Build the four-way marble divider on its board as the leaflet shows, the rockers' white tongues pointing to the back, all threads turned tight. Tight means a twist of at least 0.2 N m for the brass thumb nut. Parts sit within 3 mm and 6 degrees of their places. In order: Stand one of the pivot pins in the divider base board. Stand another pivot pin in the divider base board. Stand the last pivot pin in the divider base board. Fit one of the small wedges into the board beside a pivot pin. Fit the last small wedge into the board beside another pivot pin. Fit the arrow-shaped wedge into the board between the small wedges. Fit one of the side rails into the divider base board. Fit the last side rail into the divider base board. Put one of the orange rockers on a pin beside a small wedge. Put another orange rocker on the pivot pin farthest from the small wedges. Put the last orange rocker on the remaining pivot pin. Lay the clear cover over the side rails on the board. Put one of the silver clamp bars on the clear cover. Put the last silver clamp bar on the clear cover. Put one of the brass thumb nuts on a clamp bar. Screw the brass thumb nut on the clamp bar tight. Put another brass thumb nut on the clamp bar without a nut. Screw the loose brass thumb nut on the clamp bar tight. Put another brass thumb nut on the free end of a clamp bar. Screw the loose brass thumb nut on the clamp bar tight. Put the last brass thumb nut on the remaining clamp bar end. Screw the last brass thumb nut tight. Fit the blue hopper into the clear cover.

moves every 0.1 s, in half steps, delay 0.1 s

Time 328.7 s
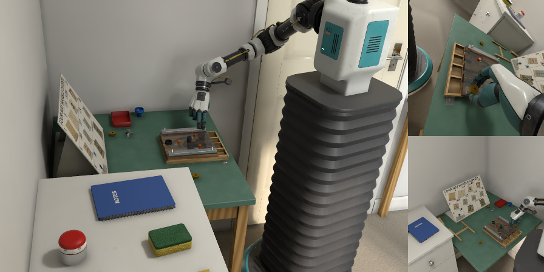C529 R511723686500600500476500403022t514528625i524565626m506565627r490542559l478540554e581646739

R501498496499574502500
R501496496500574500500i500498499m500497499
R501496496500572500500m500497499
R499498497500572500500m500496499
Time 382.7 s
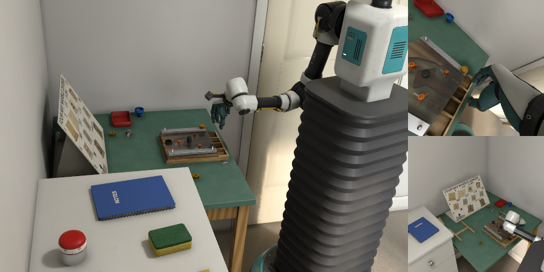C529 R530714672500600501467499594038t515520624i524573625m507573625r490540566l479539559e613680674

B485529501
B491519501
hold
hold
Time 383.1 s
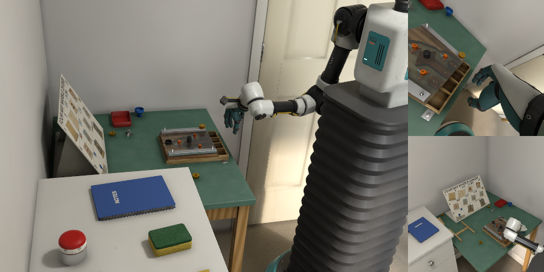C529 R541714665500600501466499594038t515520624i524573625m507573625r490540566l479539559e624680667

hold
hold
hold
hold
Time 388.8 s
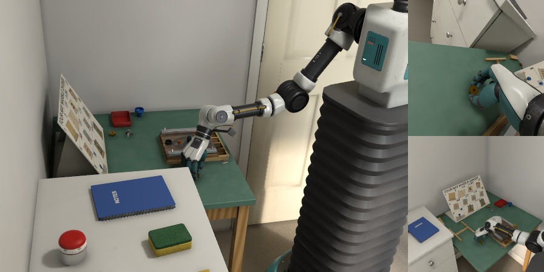C529 R506735610500600500446500416021t515527625i524563626m507562626r490540566l479539559e592670650

Rt500506499m500500499l501500497
Ri500497499m500498499r500500497
Rr500501498l500501498
Rr500501498
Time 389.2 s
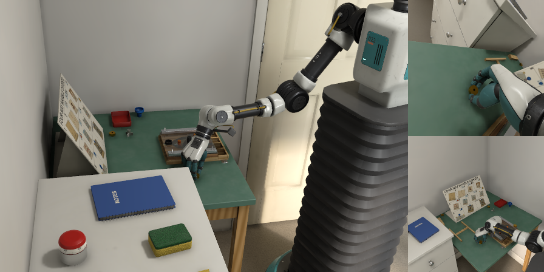C529 R506735611500600500446500416021t515528624i524563625m507563625r490540563l479539557e592670650

hold
R503492499
R503460499
R503426503500498500500t501506499l501500499
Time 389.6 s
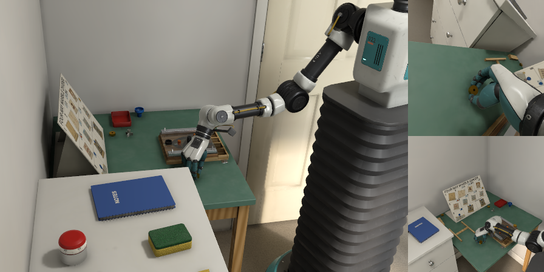C529 R506734610500600500446500416020t515528624i524563625m507563625r490541561l478540555e593670650

R513402525500490500500r500500499
R528408555501478498500t501507498m499497499
R544440590500466500500l500500499
R555474610500458500500i499496499r499501499
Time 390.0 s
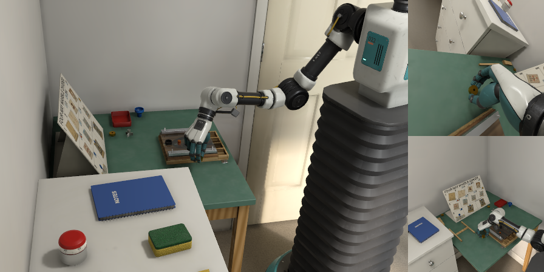C529 R509717617500600500454500411020t515528624i524563625m506563625r490541560l479540554e594671658

R557496615499456497500m500497499
R549498602499460497500
R539500580499468497500
R529502554500478500500
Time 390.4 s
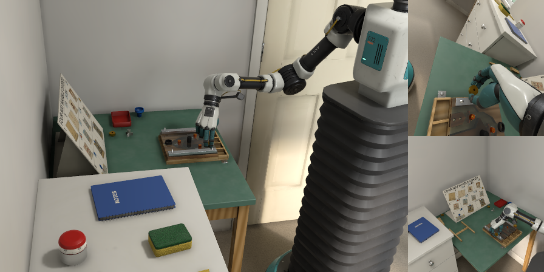C529 R519716639499600500481500402020t515528624i524563625m506563625r490542559l478540554e597667683

R516502528
R508500509501496498500
R500498500
hold
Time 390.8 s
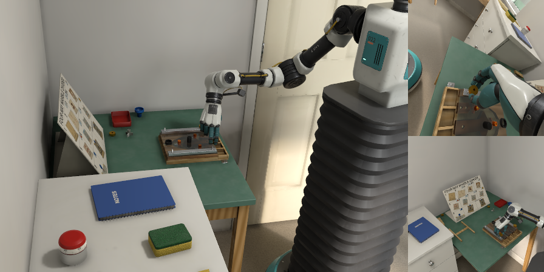C529 R522717644500600500488500401020t515528624i524563625m506563625r490542559l478540554e598664691

hold
R501504498499500502500
R501512498499500504500
R501512498
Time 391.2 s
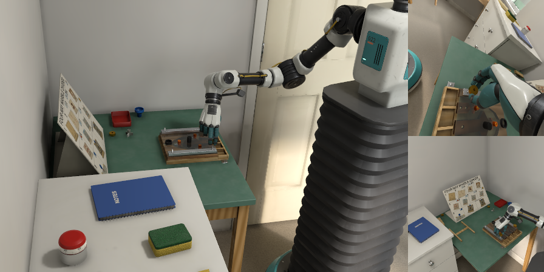C529 R521718644500600500488500401020t515528624i524563625m506563625r490542559l478540554e597664690

R503508499
R500504500
R502504501
R501502498
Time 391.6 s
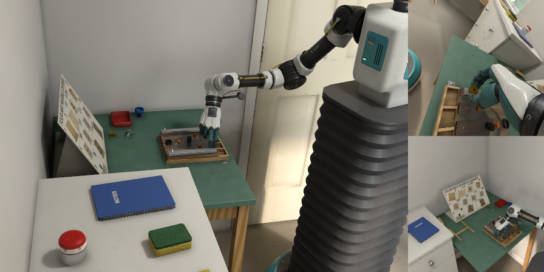C529 R521720644499600499488499401020t515528624i524563625m506563625r490542559l478540554e598664690

R503504499
Rt500506499
hold
hold
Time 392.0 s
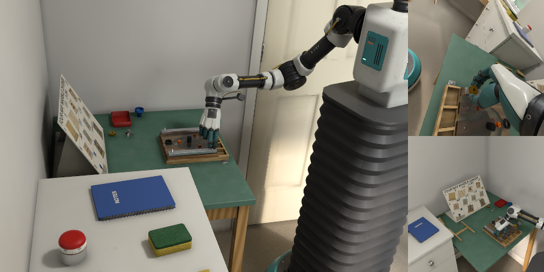C529 R521721644499600499488499401020t515528624i524563625m506563625r490542559l478540554e598665689

R501500498t500511497i499494498m500495498
R501504496501500498500t501518495i499491498m500492497r500500499
R501506496t502520494i499490497m500491496r500501498l500501498
R503504499501506498500t502519494r500501497
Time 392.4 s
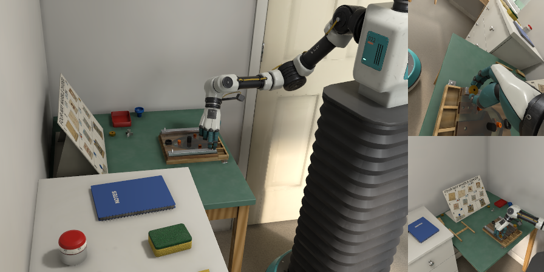C529 R521722644499600500488500401018t514529624i524563625m506562625r490542559l478540554e598665689

R503502499501538498500t502517495m500492497l500501498
R503500499500574500500t502515496i498492498m500493498
R503498499500596500500t502514496i498493498m499494498
R503498499500602500500t502513496
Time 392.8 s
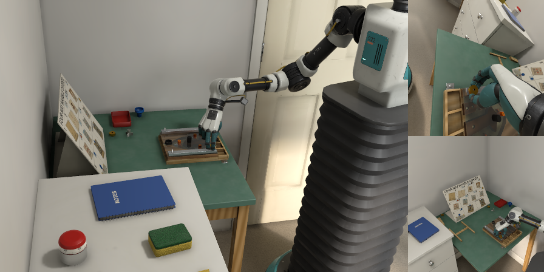C529 R521723644500600500457500410018t514529624i524562625m507562625r490543557l478542551e603666690

R503500499500602500500t502511497i499494498m499495498r500501499
R501500498501604503500m500495498
R501498498502608501500t503510497
R501498498502612501500t503511497
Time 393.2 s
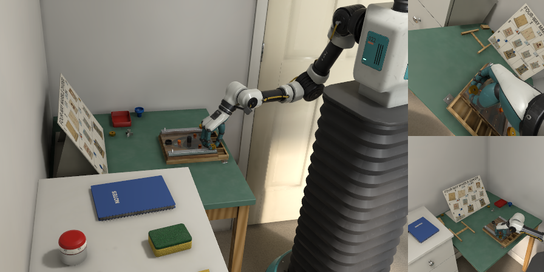C529 R521723644500600499409500458019t514529624i524563625m506562625r490543556l478542551e616673685

R501498498502616501500t503513497i499493498
R501498496502618501500t502515496m500494498
R501498496503616499500i498492498
R501498498503616499500
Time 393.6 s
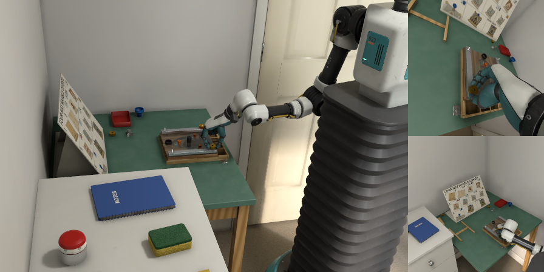C529 R521723644500600499406500535018t514529624i524563625m506562625r490543556l478542551e621680664

R501498498503618499500t503513497
R501498498503616499500
R501498498503618499500t503512497i499494498m500495498
R501498498503616499500t503511497
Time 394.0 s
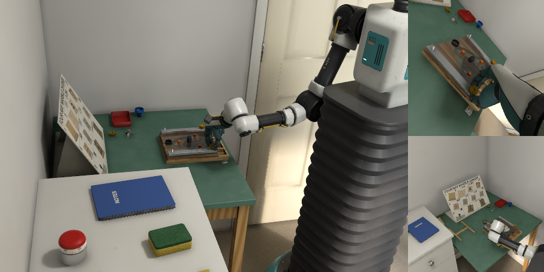C529 R521723644500600499459501591019t514528624i524562625m506562625r490543556l478542551e611677647

R501498496501616498500t503510498i499495499m500496499
R501498498501616498500
R501498498501604498500
R501496498501566498500
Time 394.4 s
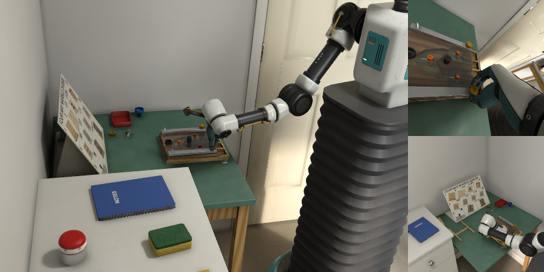C529 R521723644499600500536500593019t514529624i524563626m507563626r490543556l478542551e593668638

Rt504508498i500495498
Rt504507498m499496498
Rt504506499i499496499r500499501
Rt503506499i499496499m500497499l500500501
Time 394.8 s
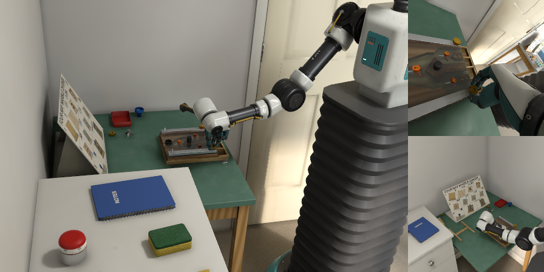C529 R521723644500600500553500585019t515529624i524563625m506563625r490543556l478542551e586663637

R500498500500494500500t501503500i500498500m500499500
R500498500500482500500t499500500i501500500m501501500r500501499l500500499
R501498498500450500500t499497500i500502500m500503500l500500499
R501498498499410502500t500496500i500503500m500504500
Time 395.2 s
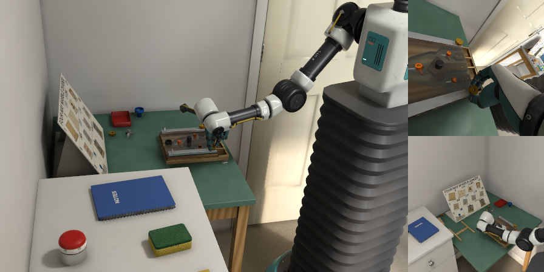C529 R521723644500600500546500589021t515528625i525565626m506564626r490543556l478542551e586664637

R503498499500382500500t500497500m500502500
R504496499500374500500t500499500
R504496501502374501500t500501500i500501500m500501500r500500501l501500501
R504498501499372502500r500500503l501498503
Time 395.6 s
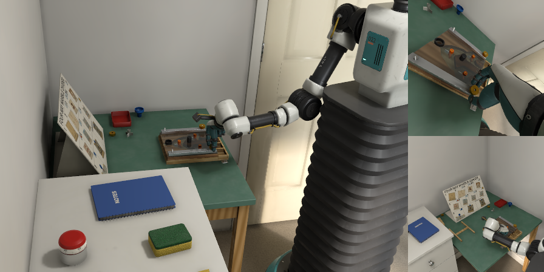C529 R521723644501600500470501595027t515525625i525567626m506567626r490543556l477542551e603674642

R504498501499374502500r500498506l501498505
R502496501499374502500r500496505l500499503
R503496499499374502500i499500500r500498505l500500502
R501496498499376502500r500499503l500500502
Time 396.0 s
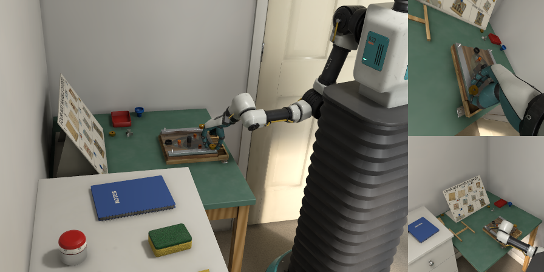C529 R521723644501600500408501539027t515526625i524568626m506568626r490540562l478540555e619680657

R501496498497382501500
R501496498497388501500r500500502
R503498499498392499500r500500502l501500502
R501498498498396499500
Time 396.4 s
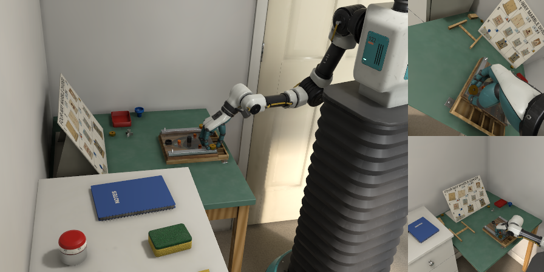C529 R521723644500600501408500461027t515526625i524568626m506568626r490540565l478540557e619676679

R501496498498398499500
R501496498498398499500l500500501
R501496498498398499500
R499496497499398497500
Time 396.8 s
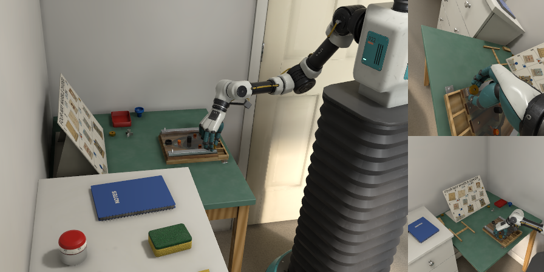C529 R521723644499600501455501411027t515526625i524568626m506568626r490540566l479540559e608668690

R501494498499392497500
R501494498499388497500
R501494496499384497500
R501494496499386497500
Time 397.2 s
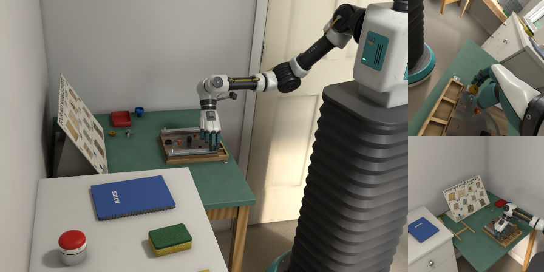C529 R521723644499600501526501404027t515526625i524568626m506568626r490540566l479540559e591664682

R504492495499418497500
hold
R506494500501490498500
hold
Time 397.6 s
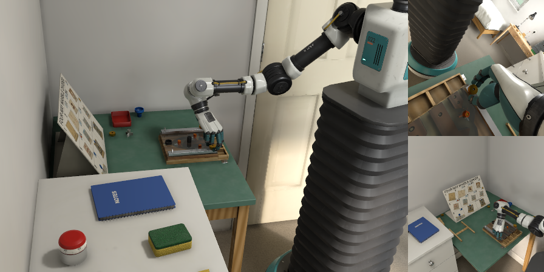C529 R521723644500600500566500425027t515526625i524568626m506568626r490540566l479540559e579660666

hold
R503496499501508498500t500502499i500497499m500498499
R501498498500522500500t501513497i499492498m500493498r500500499l500500499
R502498501502560501500t500505500i500496500m500495500r500501500l500499500
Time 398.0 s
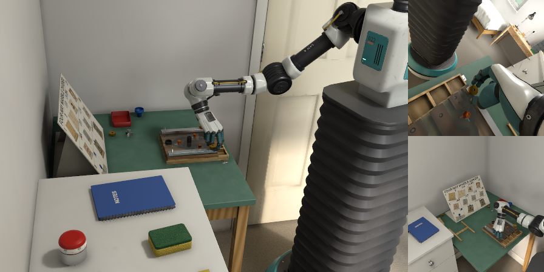C529 R521723644501600500564499423024t515527624i523566625m506567625r490540566l479540559e579660666

R504498501502594501500t501512497i499494498m500495498r500500499l500500499
R504496499500614500500t503526490i498485495m500490495r500500497l501500498
R504498499497614501500t506535484i497481492m499485492
R503496497497610501500t506530487i498483494m499488494r500500497l501501497
